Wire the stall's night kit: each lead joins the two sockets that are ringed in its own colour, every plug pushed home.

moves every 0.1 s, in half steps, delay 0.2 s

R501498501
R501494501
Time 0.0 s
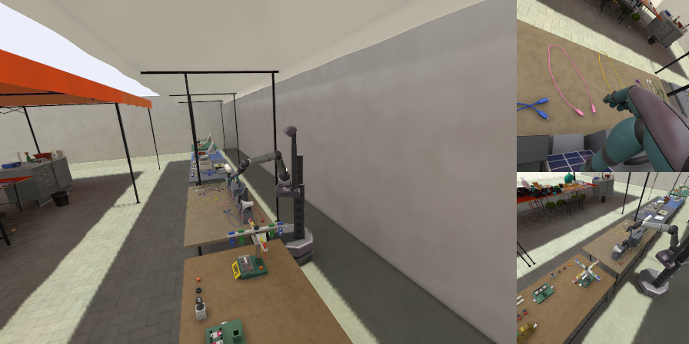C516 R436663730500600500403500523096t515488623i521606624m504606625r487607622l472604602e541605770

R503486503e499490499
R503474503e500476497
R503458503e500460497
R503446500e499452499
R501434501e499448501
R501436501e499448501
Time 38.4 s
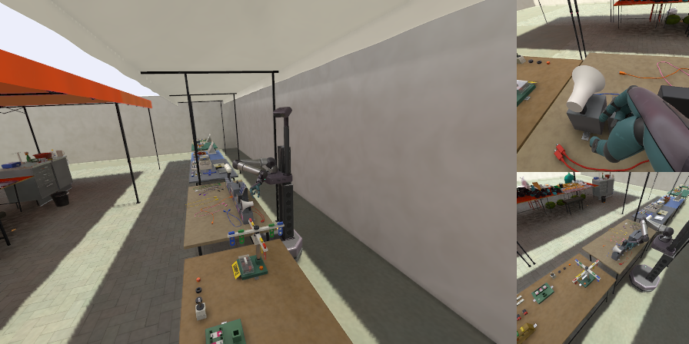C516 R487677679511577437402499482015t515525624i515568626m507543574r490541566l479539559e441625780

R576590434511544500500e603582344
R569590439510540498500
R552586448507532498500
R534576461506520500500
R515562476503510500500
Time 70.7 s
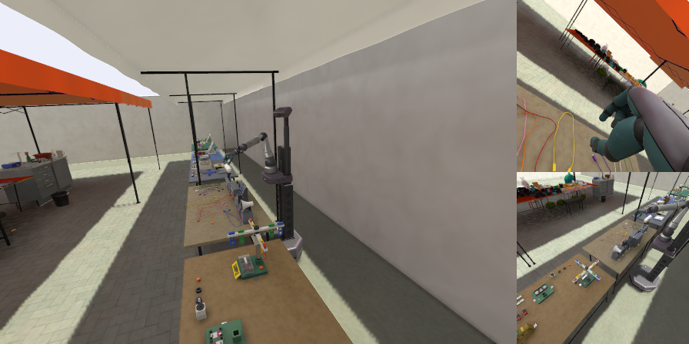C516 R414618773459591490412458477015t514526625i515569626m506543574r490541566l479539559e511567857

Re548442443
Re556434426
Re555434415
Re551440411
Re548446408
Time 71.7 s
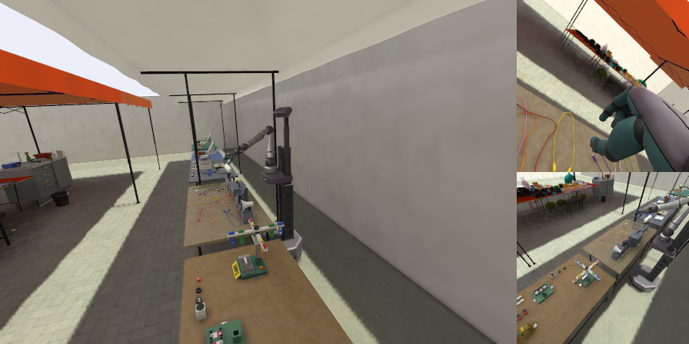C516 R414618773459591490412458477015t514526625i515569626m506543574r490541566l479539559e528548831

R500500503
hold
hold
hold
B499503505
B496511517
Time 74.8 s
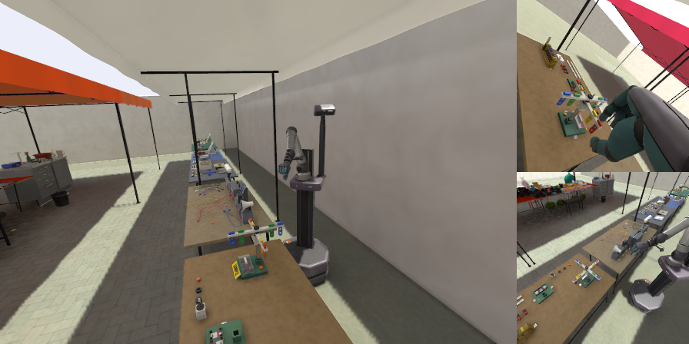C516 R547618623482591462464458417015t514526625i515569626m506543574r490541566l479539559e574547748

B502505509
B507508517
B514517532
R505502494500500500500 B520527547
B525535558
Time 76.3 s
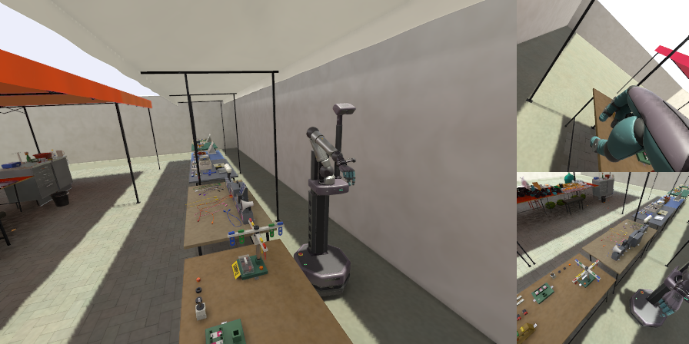C516 R646618575503591458508458410015t514526625i515569626m506543574r490541566l479539559e610547699

B514505522
B524511539
B533517552
B540521563
B544523570
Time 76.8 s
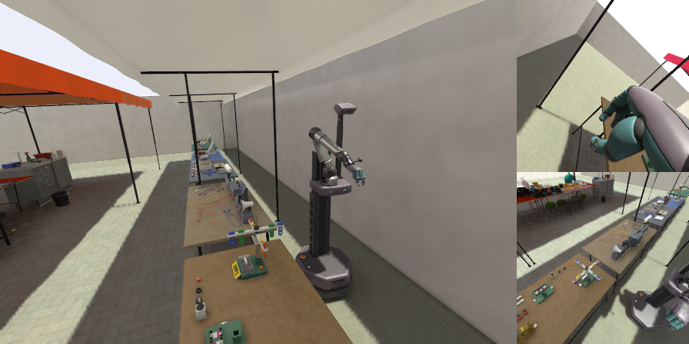C516 R661618570508590458516457411015t514526625i515569626m506543574r490541566l479539559e615547691

B545524573
B543524572
B540522567
B536519559
B529515548
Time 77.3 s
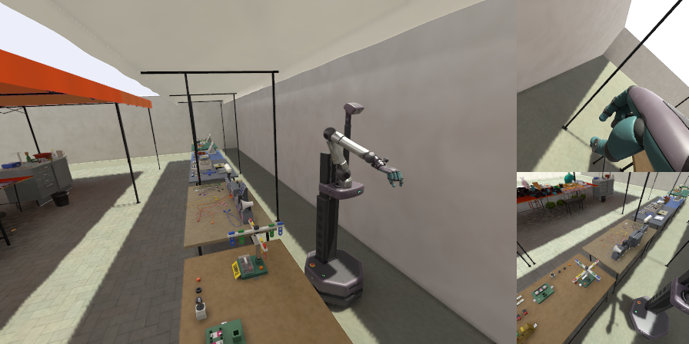C516 R712619559518591462539458418015t514526625i515569626m506543574r490541566l479539559e636547665

B521510534
B511505518
hold
hold
hold
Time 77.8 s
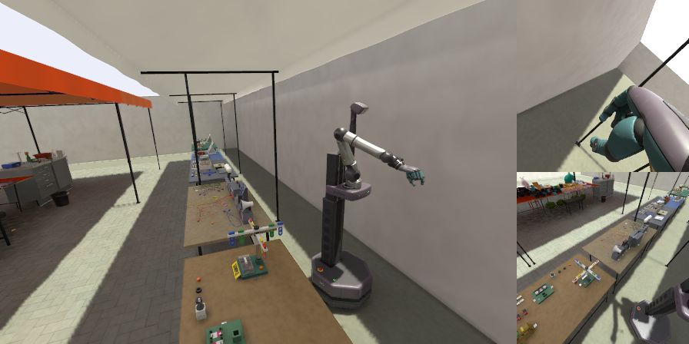C516 R739618560522591464549458424015t514526625i515569626m506543574r490541566l479539559e651547652

hold
hold
hold
hold
hold
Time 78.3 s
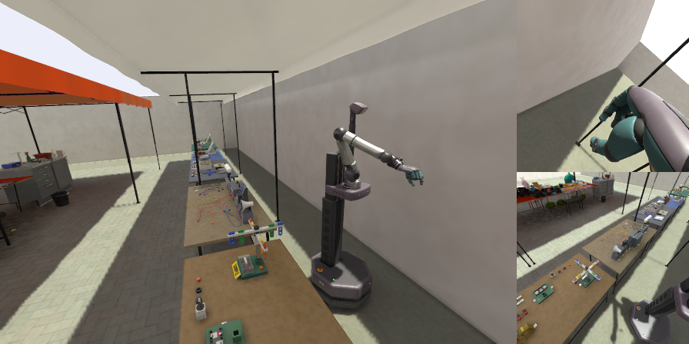C516 R738618560523591464549458424015t514526625i515569626m506543574r490541566l479539559e651547653

B502500500
B507501499
B516501498
B526502496
B534503495
B541504494
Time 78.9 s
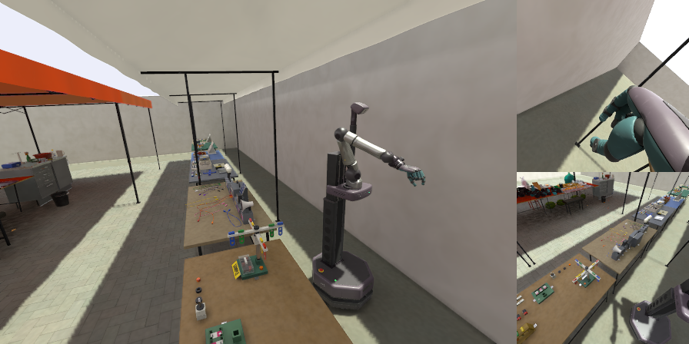C516 R740618557523590464549457424015t514526625i515569626m506543574r490541566l479539559e653547650

B548504494
B554504493
B560504492
B564505491
B567505490
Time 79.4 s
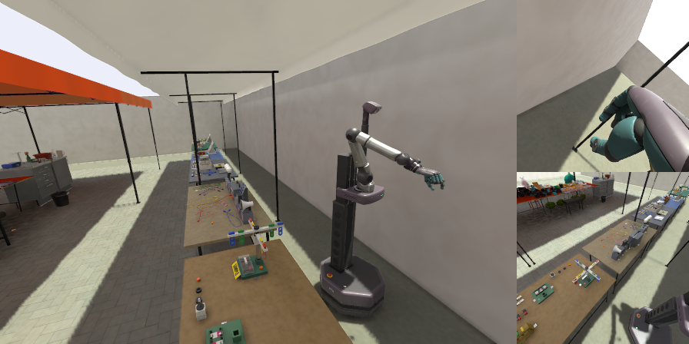C516 R753618536522591463547458422015t514526625i515569626m506543574r490541566l479539559e667547633

B570505490
B571505490
B571506490
B570506490
B569505490
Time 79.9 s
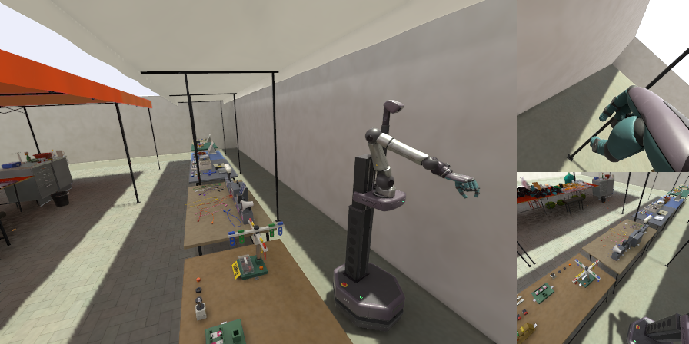C516 R771618503520591463544458421015t514526625i515569626m506543574r490541566l479539559e688547604

B566505491
B562505492
B557505492
B551504493
B544503494
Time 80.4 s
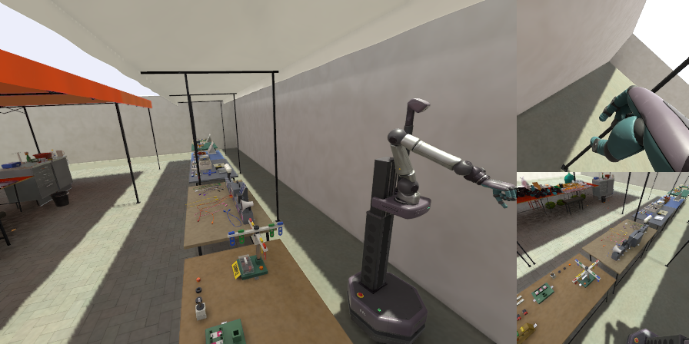C516 R787618472519591462541458419015t514526625i515569626m506543574r490541566l479539559e708547575

B537503495
B529502496
B521502497
B513501498
hold
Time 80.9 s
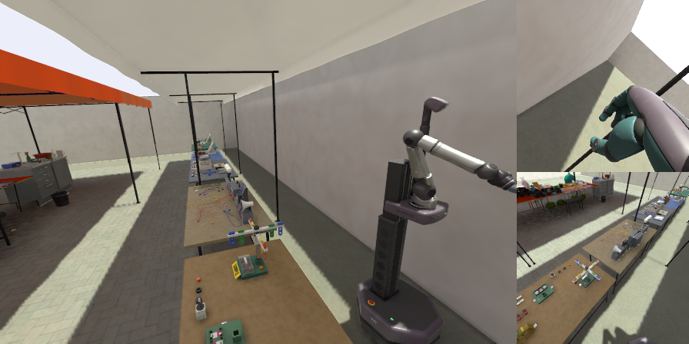C516 R796619454518591462540458418015t514526625i515569626m506543574r490541566l479539559e719547557

B505501499
B512503498
B523504497
B531506496
B539507495
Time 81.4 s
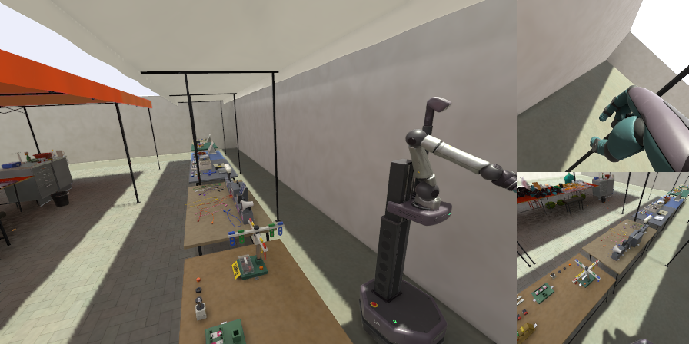C516 R798618450518590461539457418015t514526625i515569626m506543574r490541566l479539559e723547553

B545509494
B551510493
B556511492
B561512491
B565512491
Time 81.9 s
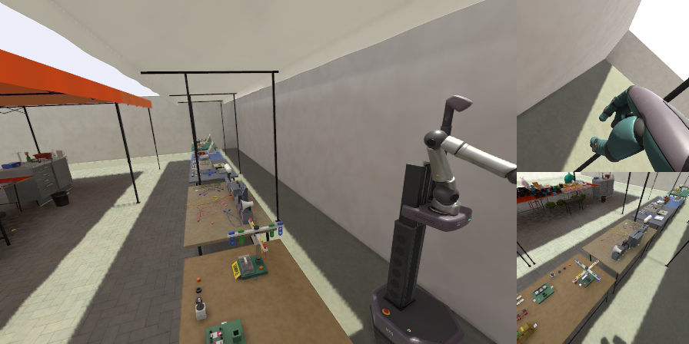C516 R810618430517591461537457417015t514526625i515569626m506543574r490541566l479539559e736547536

B568513490
B570513490
B571513490
B570513490
B569513490
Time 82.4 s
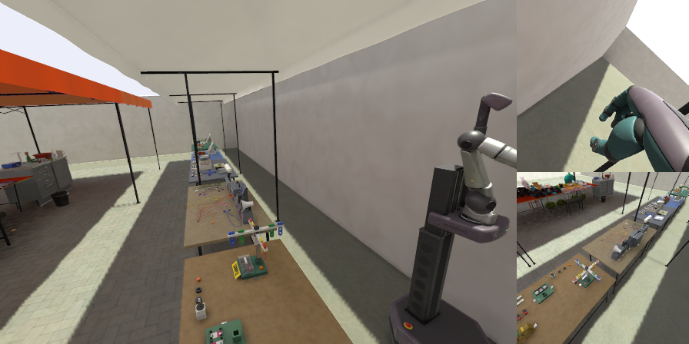C516 R827618398516591461534458416015t514526625i515569626m506543574r490541566l479539559e756547508

B566513491
B563512492
B559511492
B554510492
B548509493
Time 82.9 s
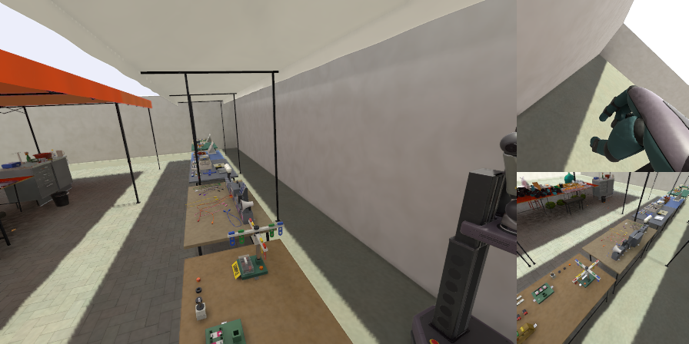C516 R844618367514591460531458415015t514526625i515569626m506543574r490541566l479539559e777547478

B541508494
B534507495
B526505496
B518504497
B509502499
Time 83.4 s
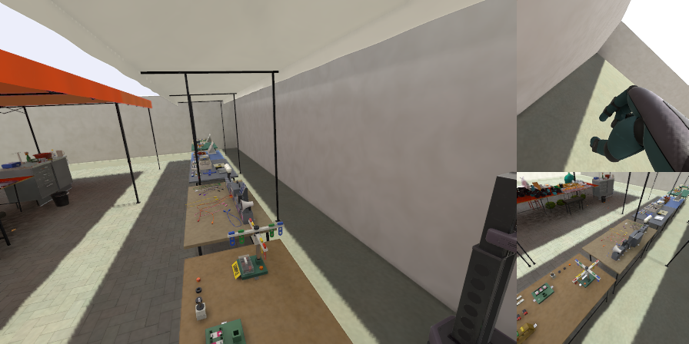C516 R853618346513591460529458414015t514526625i515569626m506543574r490541566l479539559e789547458

B505501499
B509500497
B520500493
B532500489
B543501486
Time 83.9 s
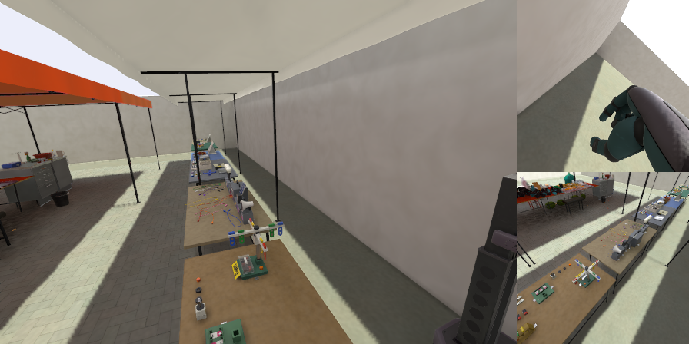C516 R854618342513590459528457414015t514526625i515569626m506543574r490541566l479539559e792547453

B551501483
B558501481
B563500479
B566500478
B567500477
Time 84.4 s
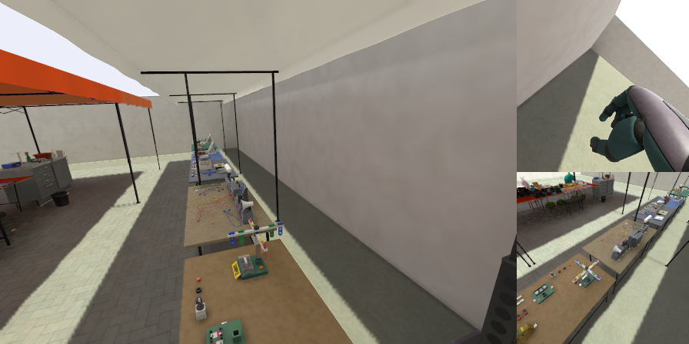C516 R856618315511591459523457413015t514526625i515569626m506543574r490541566l479539559e800547432

B568500477
B566500478
B563500479
B557501481
B550501483
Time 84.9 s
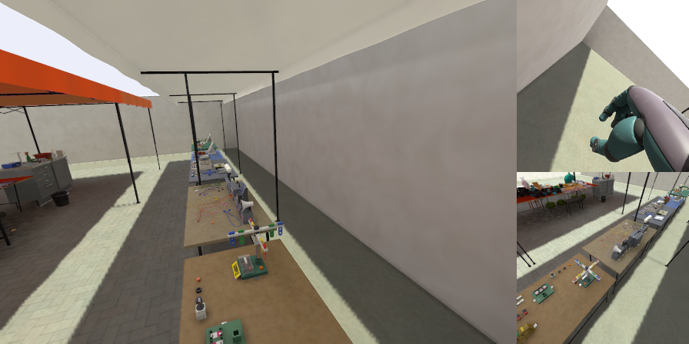C516 R855618278507591458516458411015t514526625i515569626m506543574r490541566l479539559e809547400

B542500486
B533500489
B522500492
B511500496
B506501498
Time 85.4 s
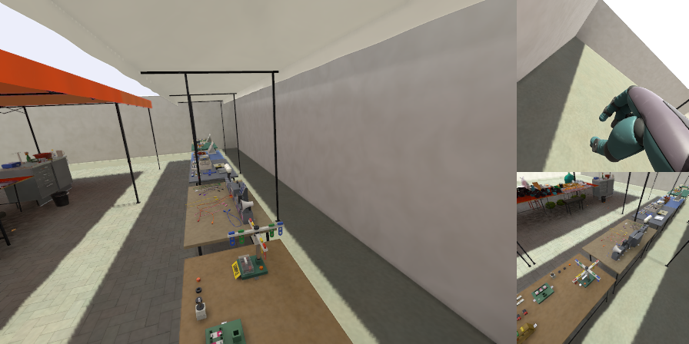C516 R852619254505591458511458410015t514526625i515569626m506543574r490541566l479539559e813547377

B510503496
B521505492
B533507488
B543509484
B551511481
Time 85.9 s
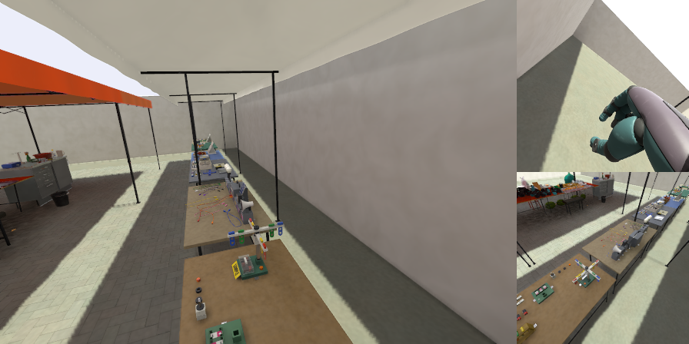C516 R852618248504590457509457410015t514526625i515569626m506543574r490541566l479539559e816547371

B557512479
B561513477
B564514476
B566514475
B567514475
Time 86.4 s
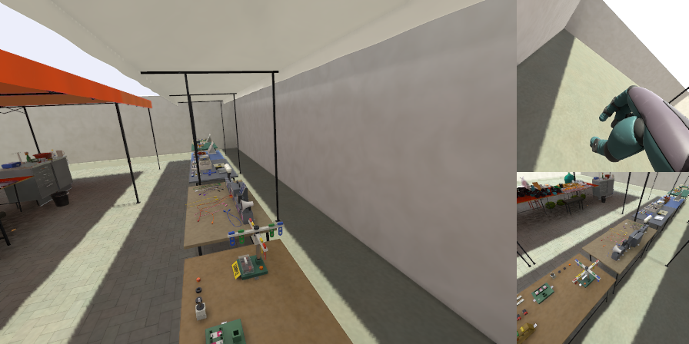C516 R852618219501591458502458409015t514526625i515569626m506543574r490541566l479539559e824547346

B564513476
B560512477
B554511479
B547510482
B539509486
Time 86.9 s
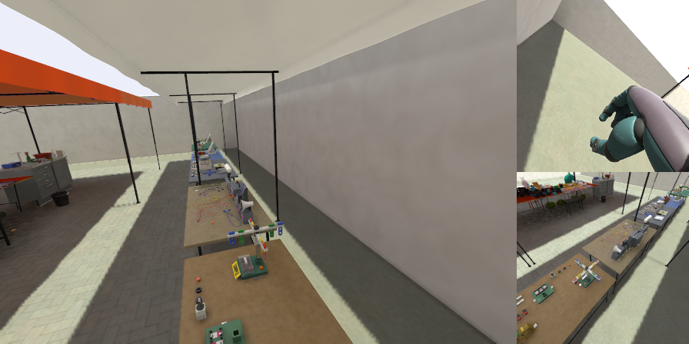C516 R849618185497591458494458410015t514526625i515569626m506543574r490541566l479539559e832547314

B529506489
B518504493
B508502496
B505500493
B510499483
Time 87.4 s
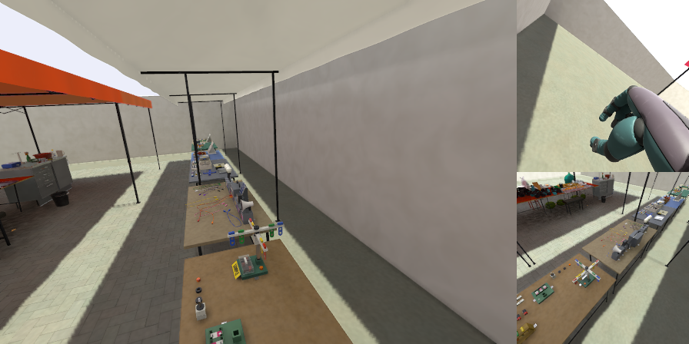C516 R846619169495591458490458410015t514526625i515569626m506543574r490541566l479539559e835547297

B519498469
B528497456
B535496445
B540495436
B544493430
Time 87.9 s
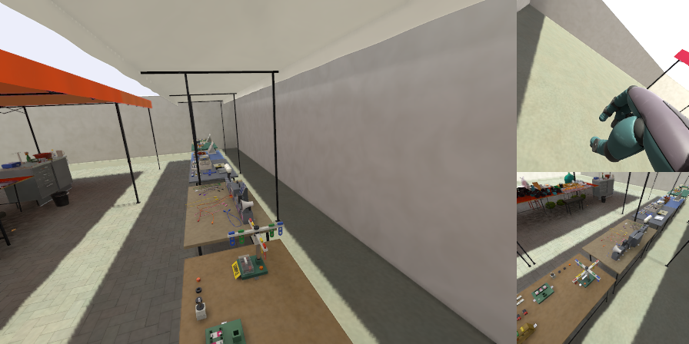C516 R831618164491591458481457411015t514526625i515569626m506543574r490541566l479539559e834547292

B546493425
B547493424
B546493424
B544493428
B540494434
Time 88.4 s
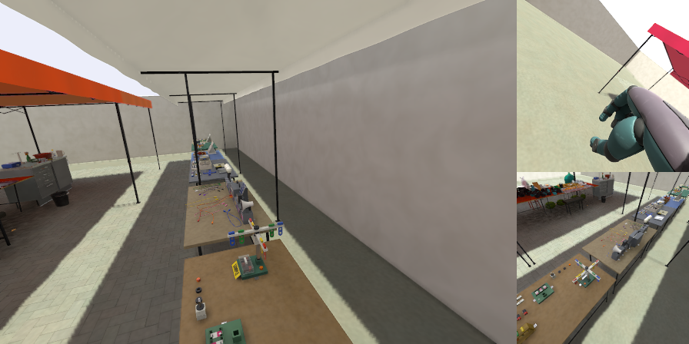C516 R789618154480591463458458420015t514526625i515569626m506543574r490541566l479539559e827547277

B535495442
B529496452
B522497464
B514499478
B506500490
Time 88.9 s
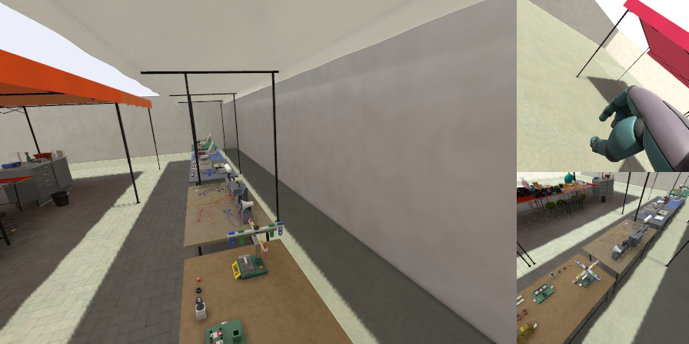C516 R754618155473591468442458431015t514526625i515569626m506543574r490541566l479539559e817547266

B504502492
B509505483
B517510468
B525513455
B531516444
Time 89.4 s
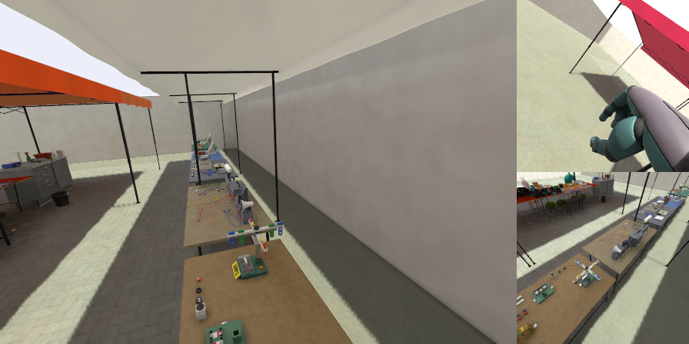C516 R747618157471590469438457435015t514526625i515569626m506543574r490541566l479539559e815547264

B536518435
B539520429
B541520425
B542520423
B541520424
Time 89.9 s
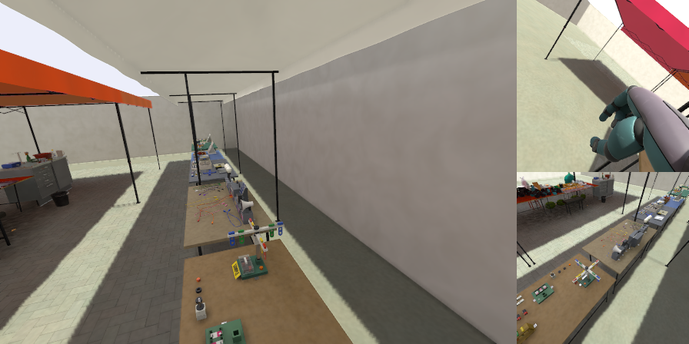C516 R722618160464591477424458450015t514526625i515569626m506543574r490541566l479539559e814547250

B539519427
B536518433
B532516441
B526514452
B520510463
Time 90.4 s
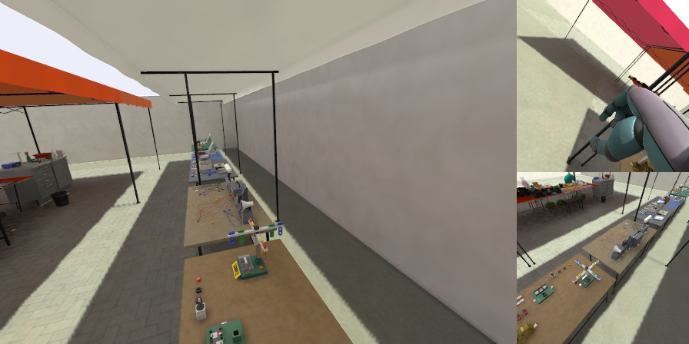C516 R695618172460591487414458472015t514526625i515569626m506543574r490541566l479539559e808547234

B512507476
B505503489
hold
hold
hold
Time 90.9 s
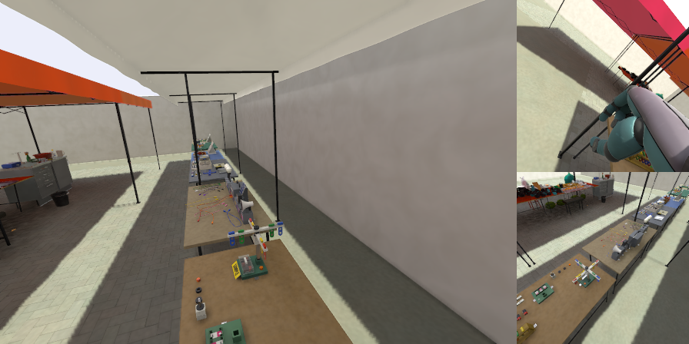C516 R687618179459591491411458481015t514526625i515569626m506543574r490541566l479539559e804547228

hold
hold
hold
hold
B502500500
B505500500
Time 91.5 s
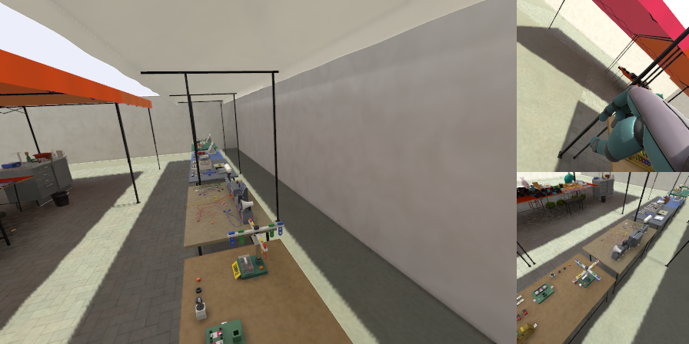C516 R687618179459591491411458481015t514526625i515569626m506543574r490541566l479539559e804547228

B509500500
B513500500
B518500500
B522501500
B526501500
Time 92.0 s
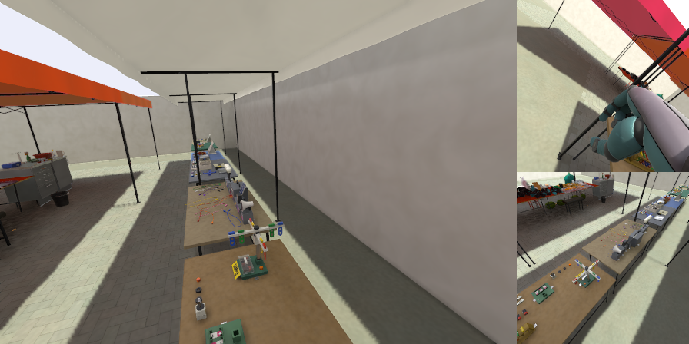C516 R683618178458591491412458481015t514526625i515569626m506543574r490541566l479539559e801547227

B529501501
B533501501
B536501500
B540501500
B543501500
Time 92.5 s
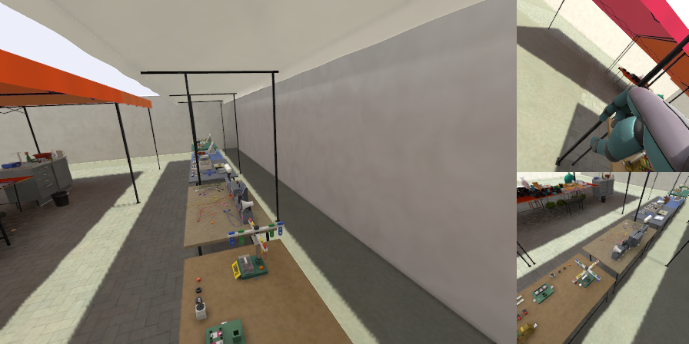C516 R668618173458591491412458481015t514526625i515569626m506543574r490541566l479539559e787547223

B547501501
B550501501
B553501501
B556502500
B559502500
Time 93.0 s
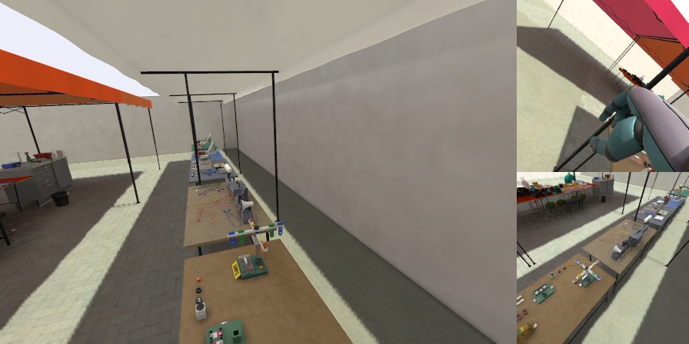C516 R644618167459591491412458480015t514526625i515569626m506543574r490541566l479539559e764547217

B561502500
B564501501
B566501501
B568502501
B569502500
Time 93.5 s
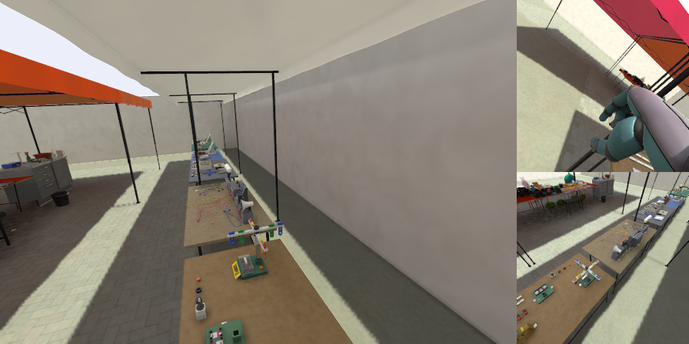C516 R613618158459591491412458480015t514526625i515569626m506543574r490541566l479539559e733547209

B571502500
B573502501
B575502501
B576502501
B576502500
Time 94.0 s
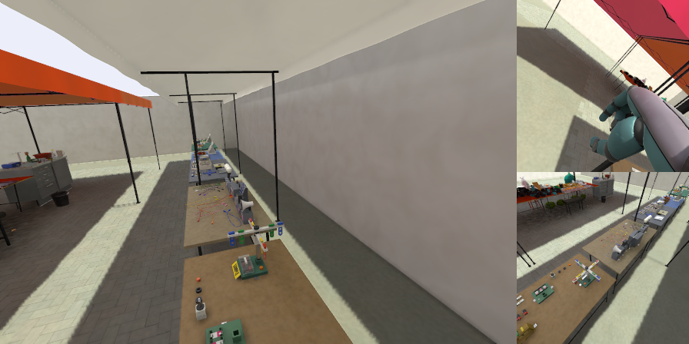C516 R576618147459591491412458480015t514526625i515569626m506543574r490541566l479539559e697547198

B576502500
B577502501
B577502501
B577502501
B577502500
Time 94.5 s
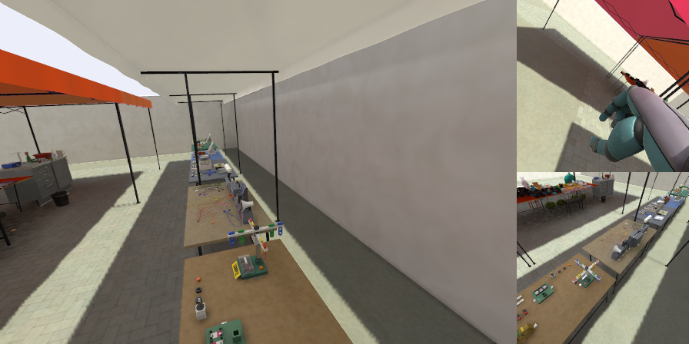C516 R537618136459591491412458480015t514526625i515569626m506543574r490541566l479539559e657547187

B577502501
B576502501
B575502501
B574502500
B573502500
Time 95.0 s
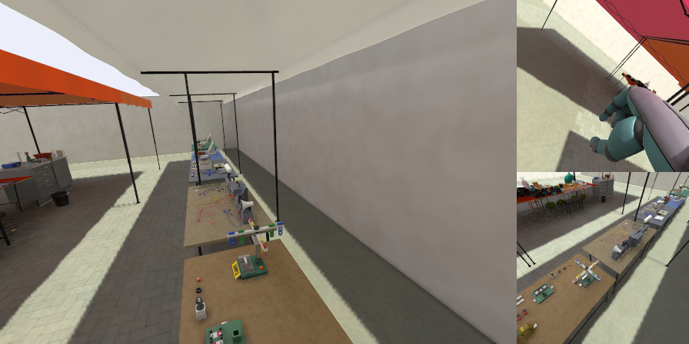C516 R497618124459591491412458480015t514526625i515569626m506543574r490541566l479539559e618547176

B571502501
B569502501
B568502501
B566502500
B563502500
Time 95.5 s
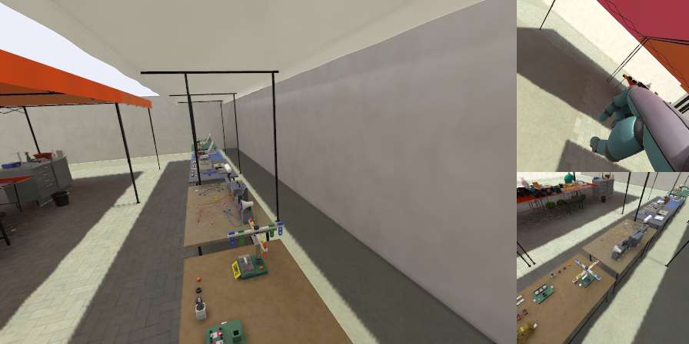C516 R461618113459591491412458479015t514526625i515569626m506543574r490541566l479539559e581547165

B560501501
B558501501
B556501501
B553502500
B549502500
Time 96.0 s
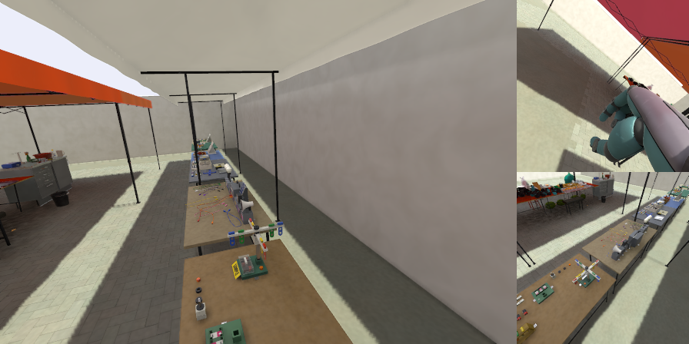C516 R429618104459591491412458479015t514526625i515569626m506543574r490541566l479539559e548547156

B546501500
B543501501
B540501501
B536501500
B532501500
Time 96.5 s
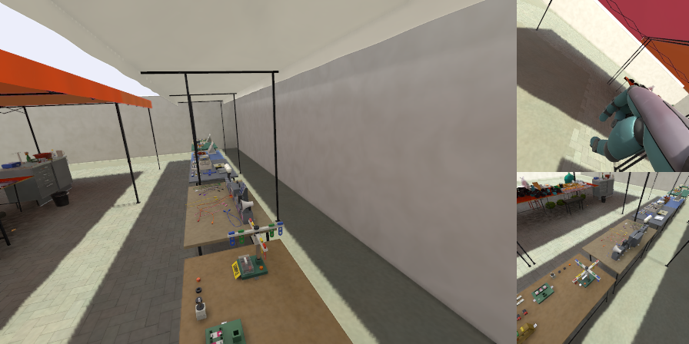C516 R405618096459591490412458479015t514526625i515569626m506543574r490541566l479539559e523547148

B528501500
B524500500
B521500500
B517500500
B513501500
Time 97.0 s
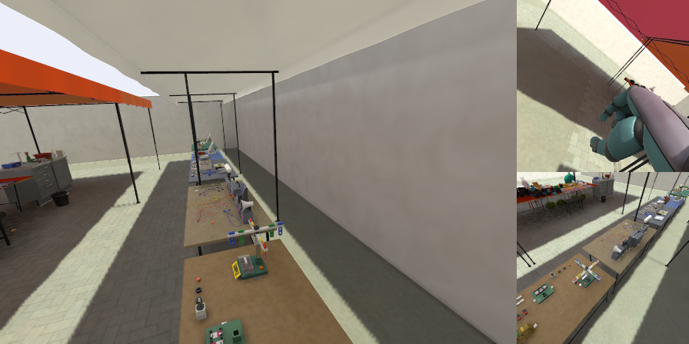C516 R390618092459591491412458479015t514526625i515569626m506543574r490541566l479539559e507547144

B508501500
B504500500
B503500499
B505500494
B510500488
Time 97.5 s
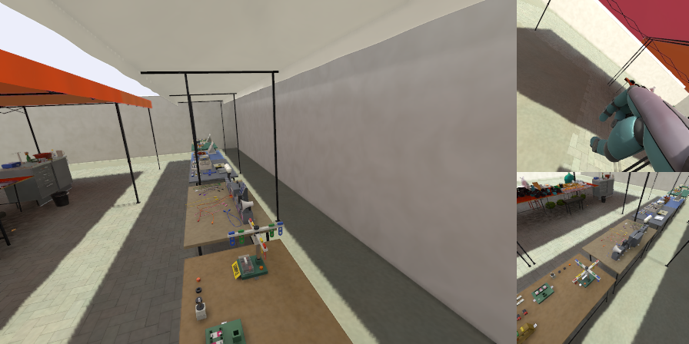C516 R385618090459591491412458479015t514526625i515569626m506543574r490541566l479539559e501547142

B515500480
B521500474
B526499467
B531499461
B536499454
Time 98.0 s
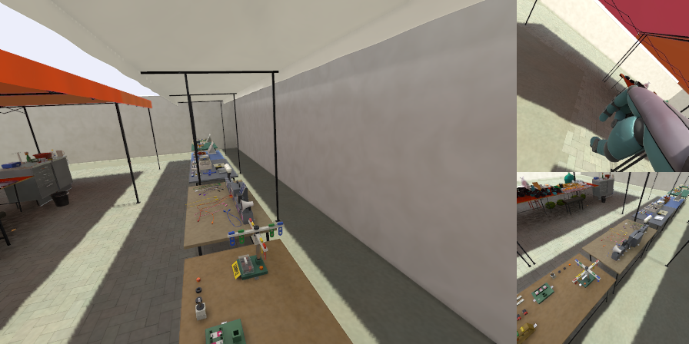C516 R377618097458591493411457485015t514526625i515569626m506543574r490541566l479539559e497547141

B540498449
B544498444
B548497439
B552497434
B555497429
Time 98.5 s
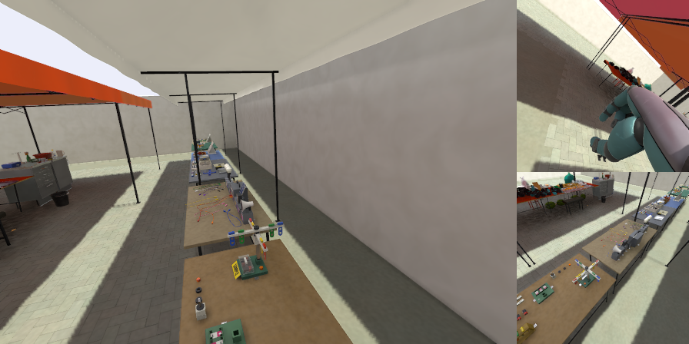C516 R355618119458591501409458502015t514526625i515569626m506543574r490541566l479539559e482547140

B557496426
B560496423
B562496420
B564495417
B566495416
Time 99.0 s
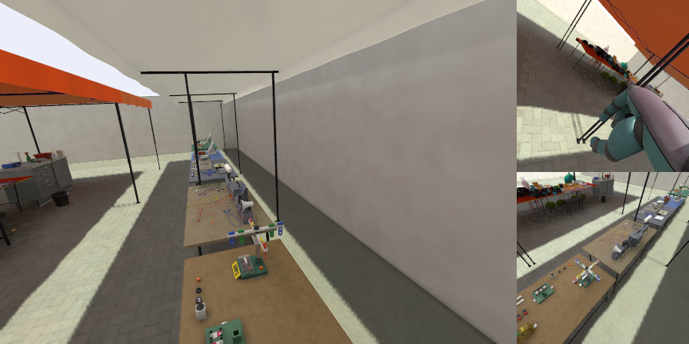C516 R331618157459591512413458526015t514526625i515569626m506543574r490541566l479539559e460547143

B567495415
B567495414
B567495413
B566495414
B566495415
